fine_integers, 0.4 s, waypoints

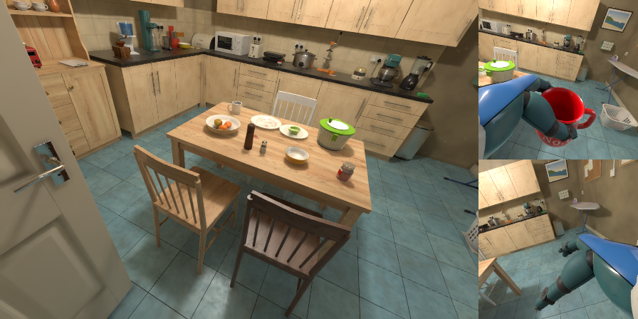R 478 -202 171, 39 73 -56, 88 -47 0, 96, tips 15 -12 123, 21 106 124, 4 106 125. L 528 238 205, 37 -69 -62, -88 -47 1, 76, tips 15 -3 125, 21 -91 125, 4 -95 126. Base. Camera -402 986 525, 76 27 -58, 41 -90 12
47809,-20168,17119,-20681,-12456,-10968,9600,1503,-1201,12308,2121,10564,12425,404,10634,12532,52799,23839,20464,21321,-12726,10265,7554,1533,-263,12472,2064,-9136,12539,403,-9496,12563,0,0,0

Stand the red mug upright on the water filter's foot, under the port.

47796,-20179,17122,-20677,-12455,-10970,9600,1500,-1198,12309,2123,10560,12426,402,10630,12534,52779,23839,20539,21316,-12726,10271,6096,1796,-2967,12341,1987,-7639,12551,487,-8598,12588,11844,-367,-10
